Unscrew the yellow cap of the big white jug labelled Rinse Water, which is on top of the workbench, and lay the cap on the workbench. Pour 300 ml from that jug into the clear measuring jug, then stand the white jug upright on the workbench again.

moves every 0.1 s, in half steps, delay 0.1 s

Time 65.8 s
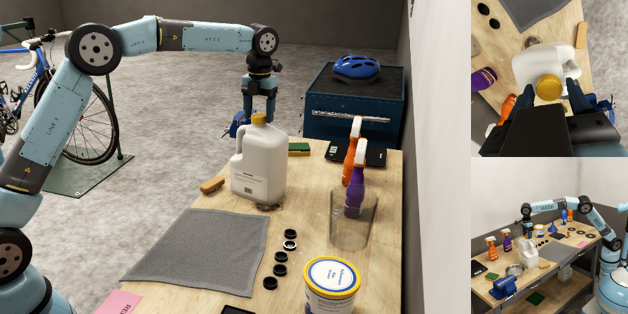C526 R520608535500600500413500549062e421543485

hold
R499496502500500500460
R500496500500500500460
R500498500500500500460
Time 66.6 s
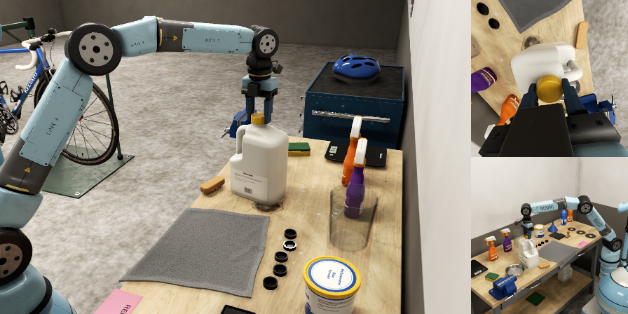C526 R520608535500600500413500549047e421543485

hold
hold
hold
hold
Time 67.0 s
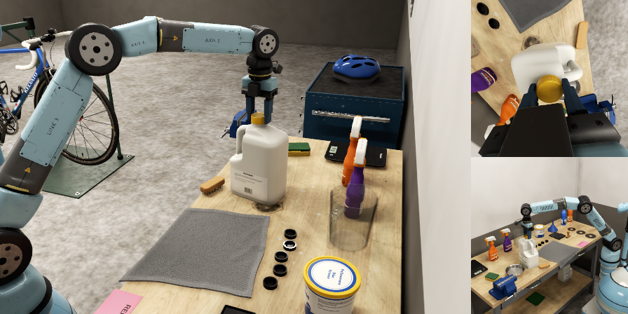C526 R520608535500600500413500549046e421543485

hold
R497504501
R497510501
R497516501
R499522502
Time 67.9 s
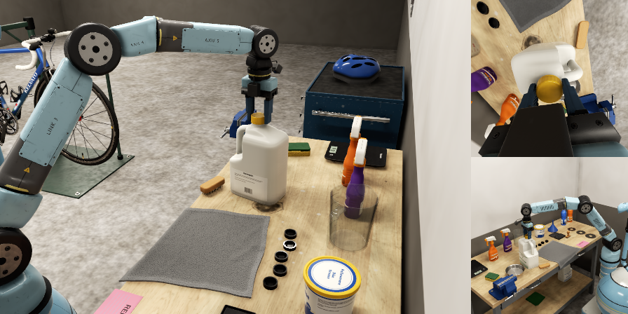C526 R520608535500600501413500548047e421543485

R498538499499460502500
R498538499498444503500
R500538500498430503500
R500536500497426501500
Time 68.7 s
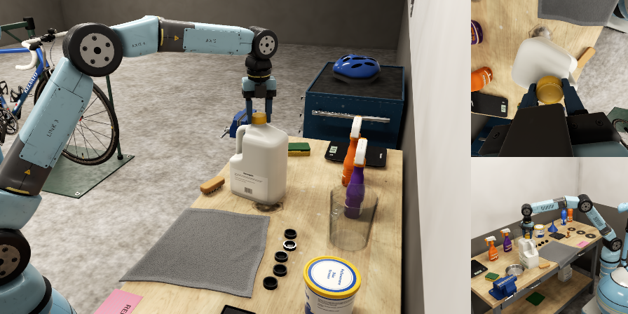C526 R519609535501600501400501491046e423542481

R500506500497484501500
R500510500497462501500
R500512500497434501500
R497512501497410501500
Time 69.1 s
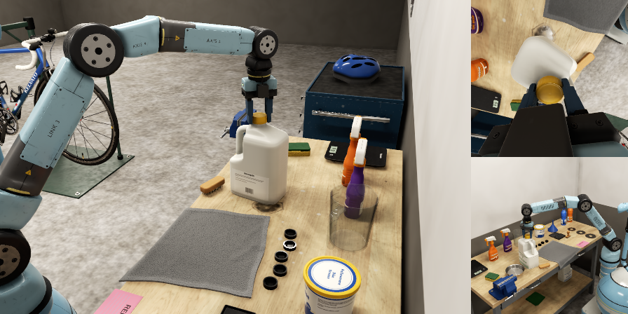C526 R520608535501600501404501473046e423542480

R497512501497398501500
R498514499497394501500
R500514500497394501500
R499514502498394499500
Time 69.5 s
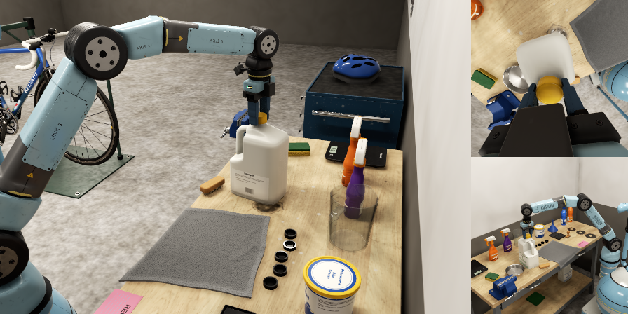C526 R520608535500600501447501415046e426541476

R499514502498394499500
R499514502498394499500
R499514502500394500500
R499514502498394499500
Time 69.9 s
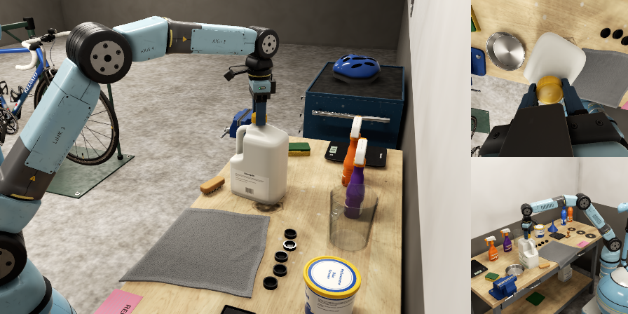C526 R520608535500600501520501402046e429542471

R499514502498394499500
R499516502500394500500
R499516502500394500500
R499516502498394499500
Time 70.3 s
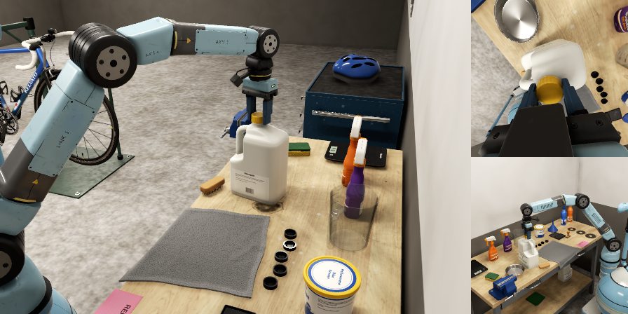C526 R520608535500600500577501436046e432542467

R499516502500394500500
R499516502500394500500
R497516501500394500500
R497516501500394500500
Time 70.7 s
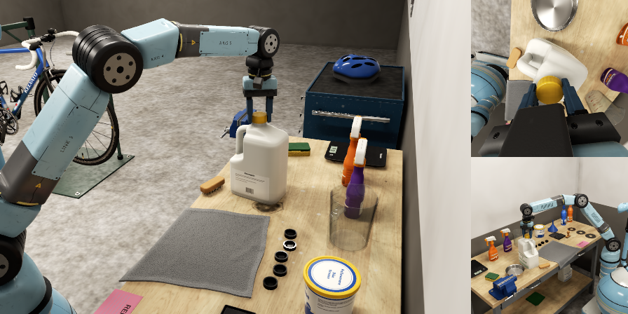C526 R520608535500600500599500517046e436543463

R497516501500394500500
R500518500500394500500
R498518499500394500500
R498518499500394500500
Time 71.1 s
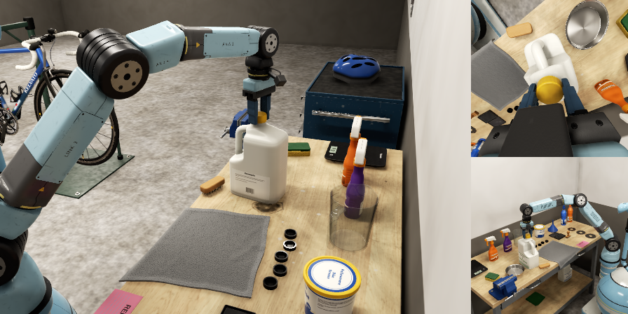C526 R520608536500600500559500580046e440545459

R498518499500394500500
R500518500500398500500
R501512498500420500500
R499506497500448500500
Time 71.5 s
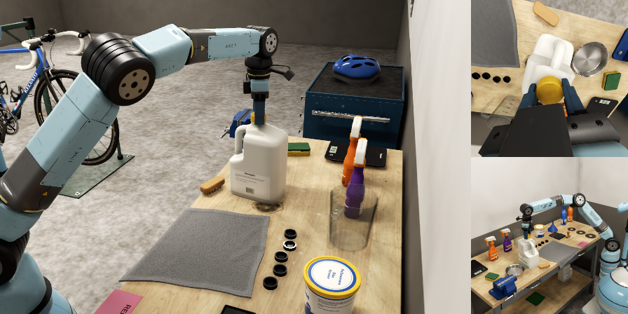C526 R519608536500600500490500600046e443547455

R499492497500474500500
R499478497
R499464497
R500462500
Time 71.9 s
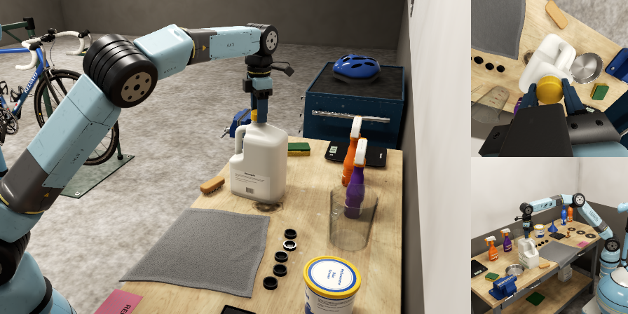C526 R519605535500600500474500596046e444547453

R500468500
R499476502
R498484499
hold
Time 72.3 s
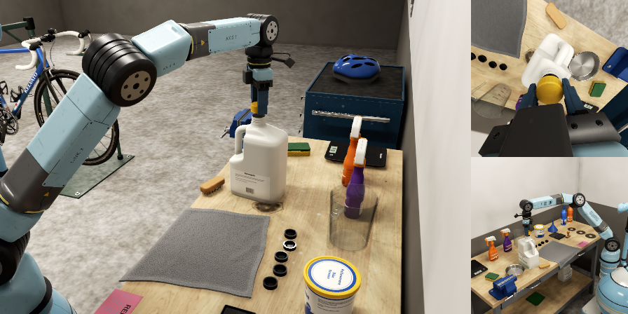C526 R520600535500600500474500596047e444547454

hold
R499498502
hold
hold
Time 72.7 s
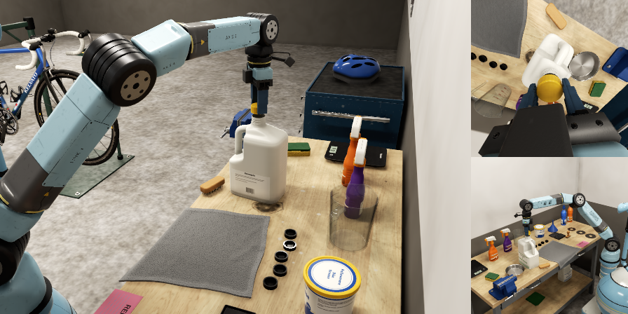C526 R520599535500600500474500596047e444547454

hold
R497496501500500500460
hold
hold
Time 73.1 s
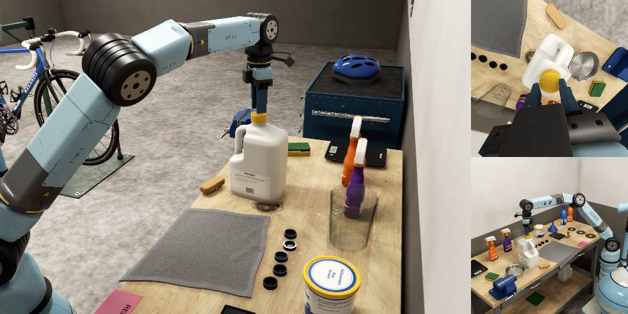C526 R519599535500600500474500596032e444547454

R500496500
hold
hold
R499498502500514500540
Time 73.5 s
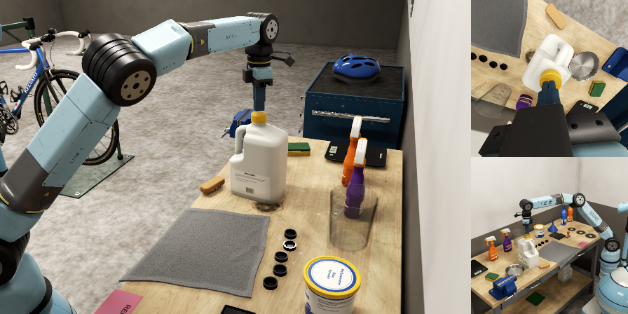C526 R519599535500600500474500596000e444547454

R499498502500530500540
R499496502500548500540
R497496501500562500540
R499496502500574500540
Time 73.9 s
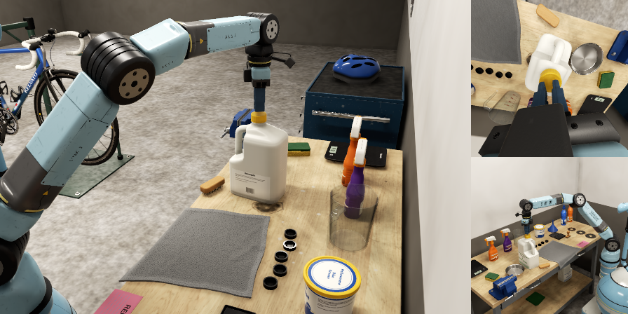C526 R520599536500600500500500600018e443547456

R499498502500578500540
R499498502500580500534
R499498502500580500500
R499496502500580500500
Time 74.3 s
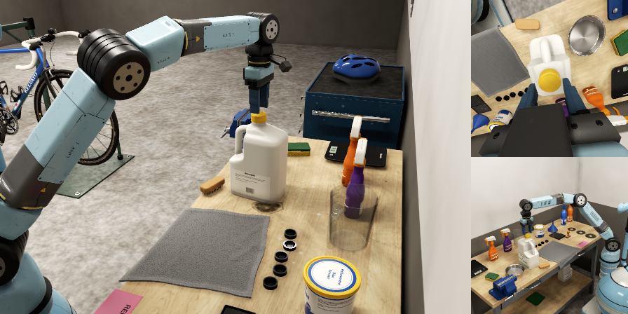C526 R520599536500600500555500584054e440545458

R499496502500580500500
R499496502500578500500
R498502503500574500500
R499514502500560500500
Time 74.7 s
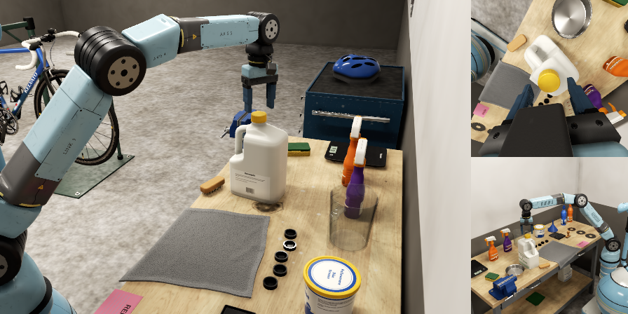C526 R520599536500600500592500540066e437544462

R499528502500544500500
R500534500500528500500
R497532501500518500460
R498518499500508500460
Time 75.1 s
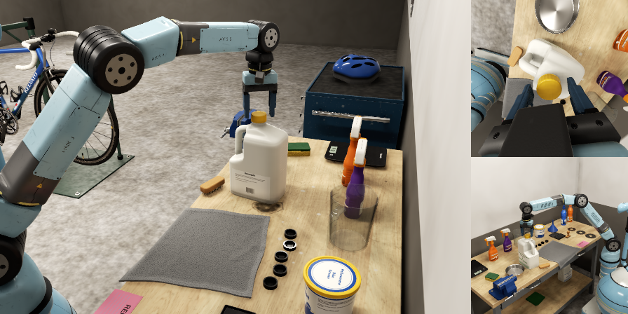C526 R520604536500600500599500513066e436544463

R500506500500502500460
R499498502500500500460
R499498502498500499460
R498496499498500499460
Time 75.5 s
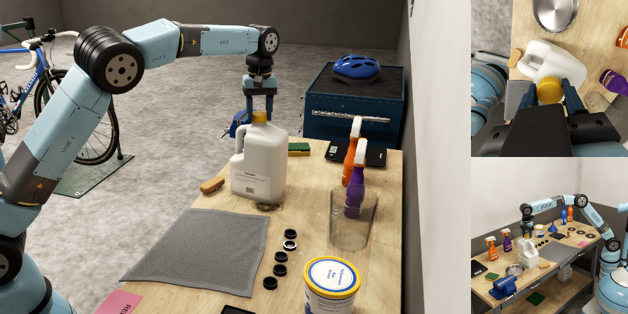C526 R520607536500600500600500509047e436544463

R498496499500500500490
R500496500500500500490
R499496502500500500490
hold
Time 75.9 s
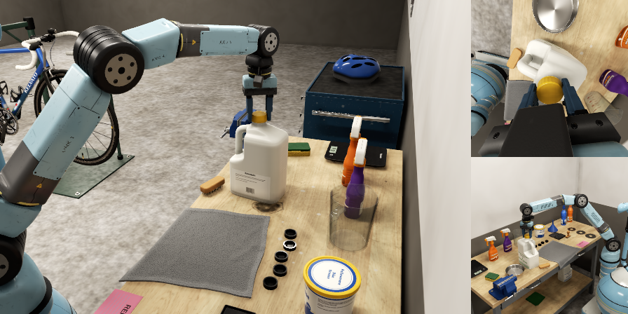C526 R520607536500600500600500509046e436544463

hold
hold
hold
R500496500500476500500
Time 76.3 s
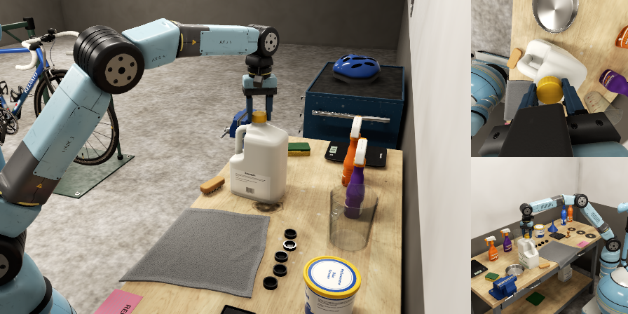C526 R520607536500600500600500509046e436544463

R500496500500450500500
R498496499500422500500
R498496499500402500500
R497496501500394500500
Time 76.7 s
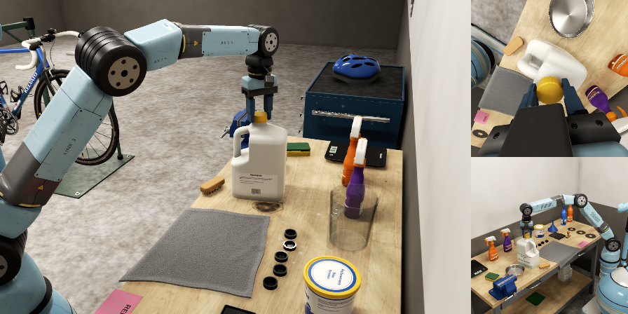C526 R520607536500600500587500550046e438544461

R499496502498392499500
R497496501498392499500
R500496500500396500500
R499494497500420500500
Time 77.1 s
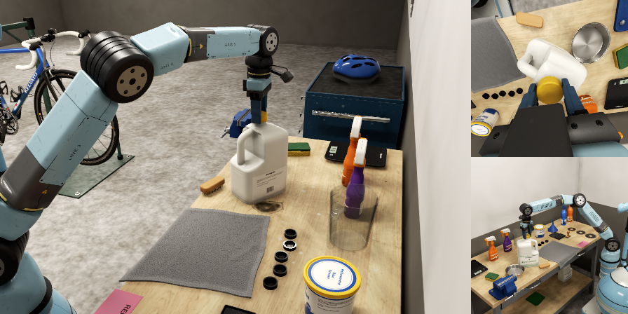C526 R520607536500600500525500597046e442546457

R498488499498450499500
R497478501498476499500
R498468503500492500500
R497462501
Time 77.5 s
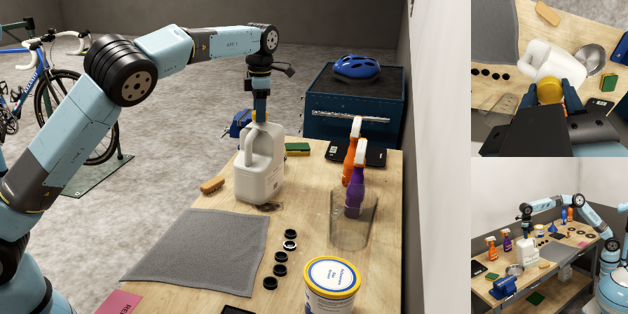C526 R520605536500600500492500600046e444548455

R497458501
R499464502
R500476500
hold
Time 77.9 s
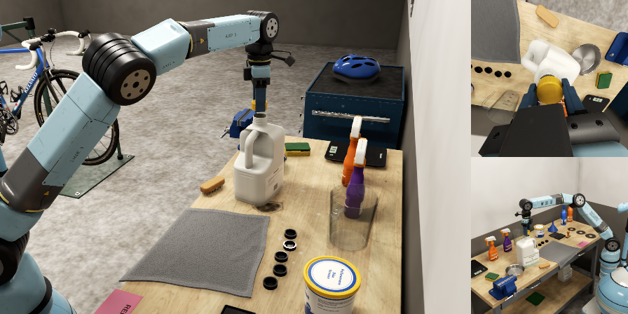C526 R520598536500600500492500600046e443547456

hold
hold
R492496509500512500500
R484492518500526500500
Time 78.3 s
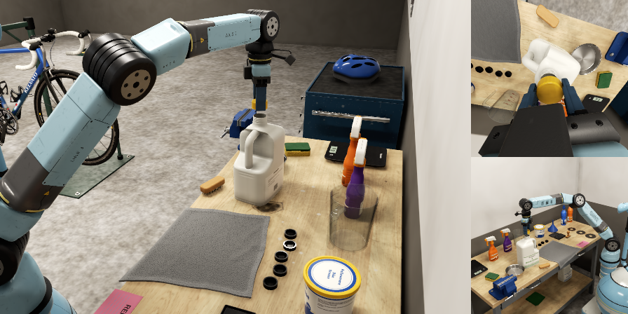C526 R520597536500600500493500600046e443547456

R476486532500542500500
R468484541500554500500
R461484551500566500500
R459486555500574500500
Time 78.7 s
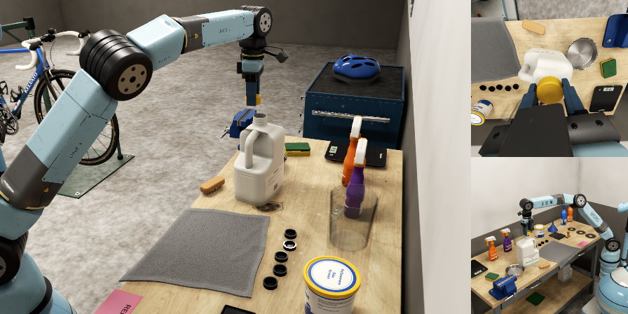C526 R514595543500600500527500596046e440546461

R458494557500576500500
R458504554500576500500
R458516554500578500500
R460528553500578500500
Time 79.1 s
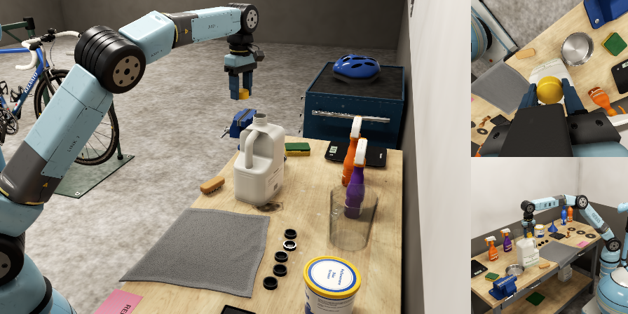C526 R505595555500600500574500567046e435545469

R462544550500578500500
R467558543500578500500
R476580532500576500500
R484600523500572500500
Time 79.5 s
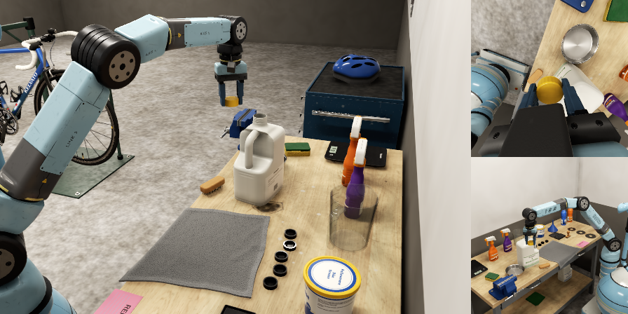C526 R498606565500600500599500516046e431545476

R491614511500566500500
R495618504501562498500
R500622500501560498500
R500622500500558500500
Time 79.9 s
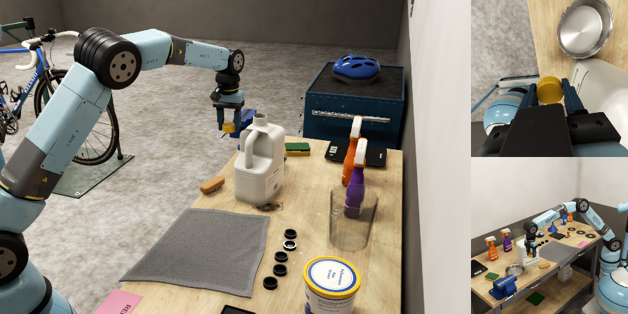C526 R496631567500600500595500468046e430547480

R500620500500556500500
R498612499500550500500
R500598500500538500500
R499580502501524498500
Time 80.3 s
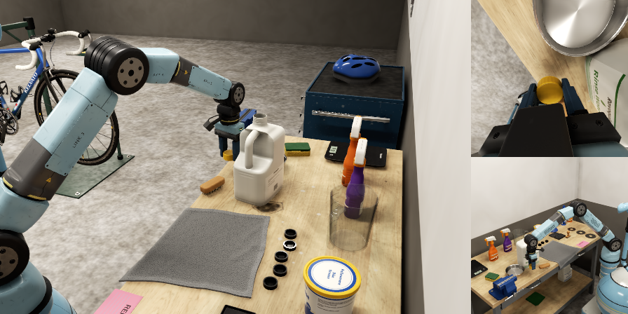C526 R497657567500600500575500434046e433552487

R499560502501512498500
R498542499
R498528499
R500512500
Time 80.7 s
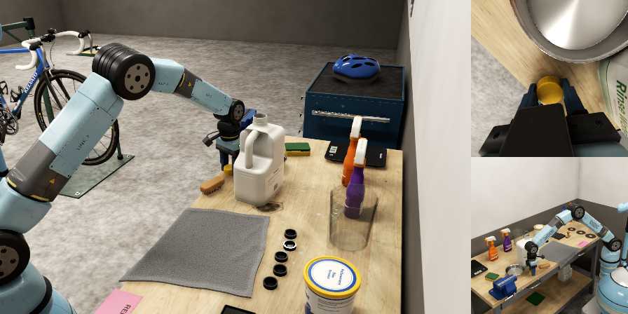C526 R496669567500600500570500428046e436557490

R500502500
hold
hold
R500498500500500500517
hold
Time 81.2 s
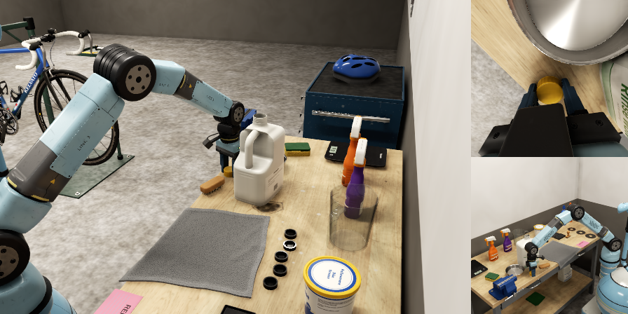C526 R497670567500600500570500428046e436557491

hold
hold
hold
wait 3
R498482499496504500500
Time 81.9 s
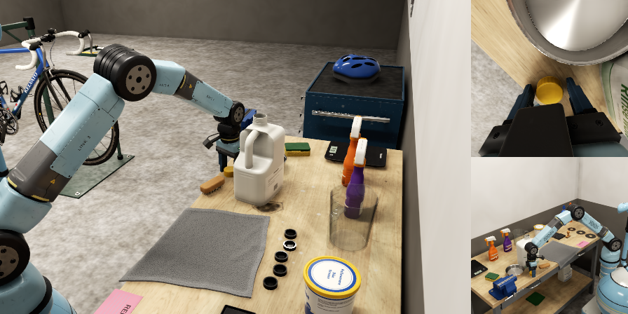C526 R497671567500600500570500428063e436558491

R499462497490508496500
R498436496483514494500
R498420492476522490496
R495418481471532478500
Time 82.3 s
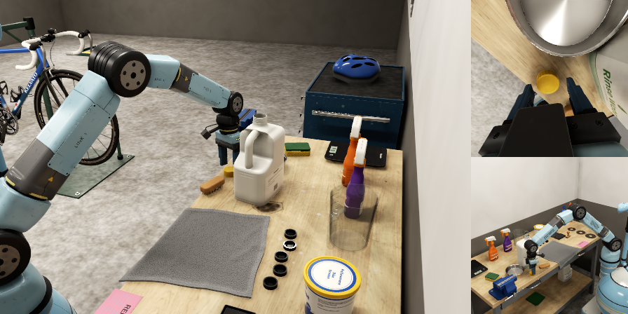C526 R497661566503600491564491423063e433556493

R491426469466538463494
R485434463464540455500
R483444459464542452496
R484446457469542448500
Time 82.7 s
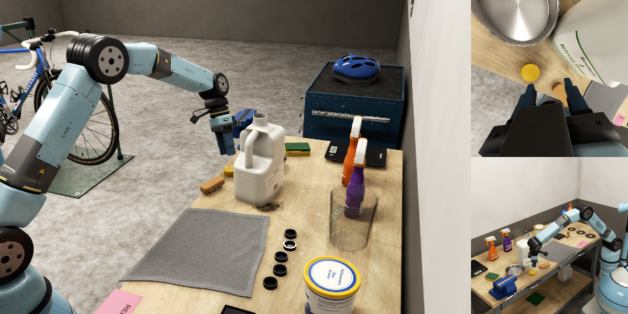C526 R495647559523591465534459415051e418551500

R483448459472538443496
R483454459479532438500
R484462465487524433496
R486466466494516430500
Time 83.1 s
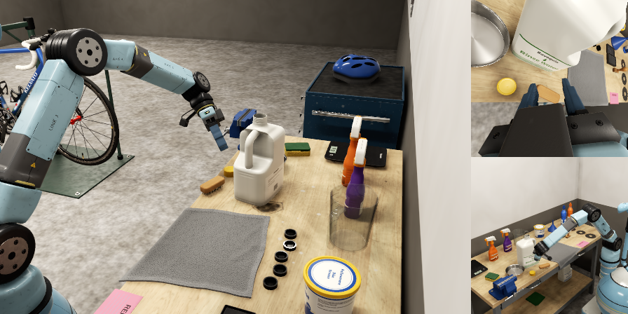C526 R491637551545569443489440420043e403549507

R487470468499512429496
R488472469502508428500
R489476468505506428500
R502480462507502427500
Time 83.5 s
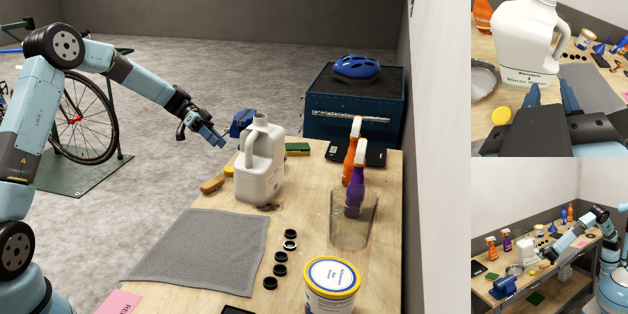C526 R489630544568539438454456423039e388547511

R517484454510496431500
R530490451513492440500
R535494454515488453497
R534498464511490467497
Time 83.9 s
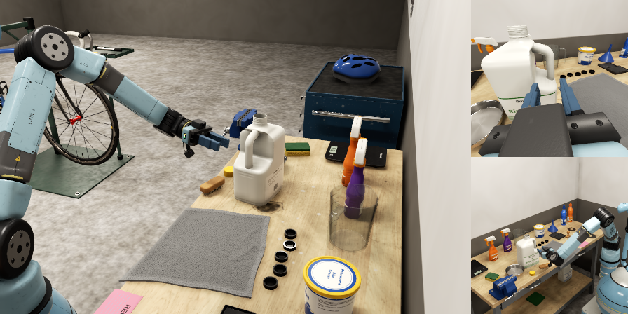C526 R494628534581509442444488418039e378550517

R522498476507492476497
R510498487
R502498497502498497500
R500498500
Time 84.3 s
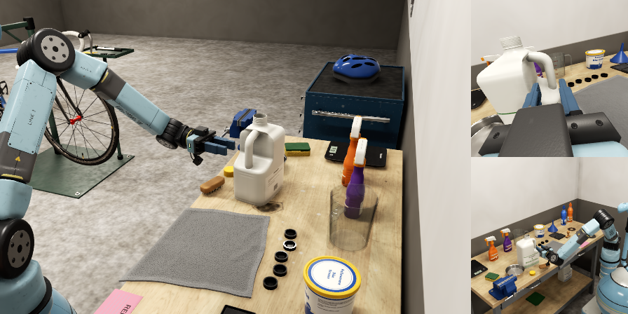C526 R498628530585500447447500415036e378553519

hold
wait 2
R511498490
R524498480500498500500
R538498472
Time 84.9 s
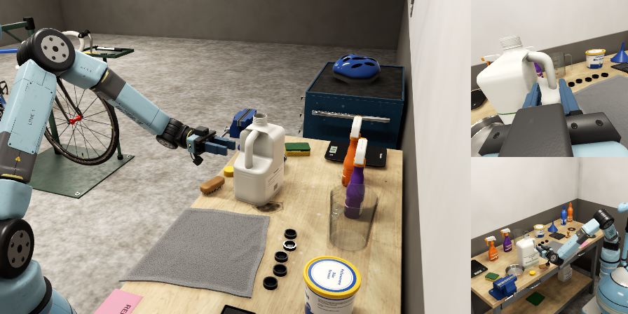C526 R499628529585500447447500415036e378553519

R542496470500498500500
R545498469500498500500e520506503
R542498474
R537498478
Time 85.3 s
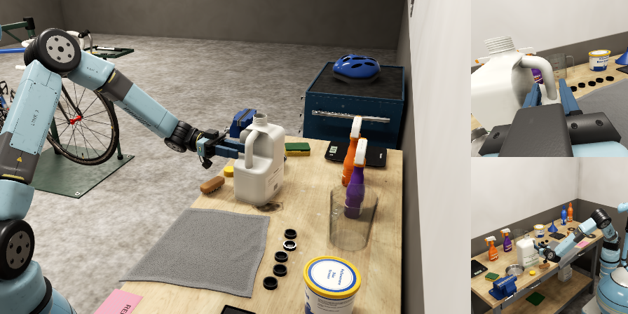C526 R507628523585500448448500415036e382553519

R529498483
R515498491
hold
hold
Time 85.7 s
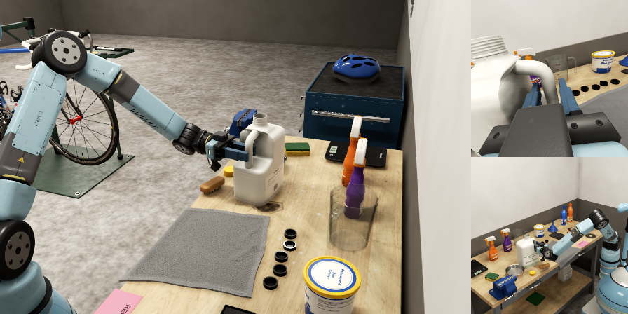C526 R514628519586500448448500414036e386554519

R499498502500500500464
hold
hold
R498496499
hold
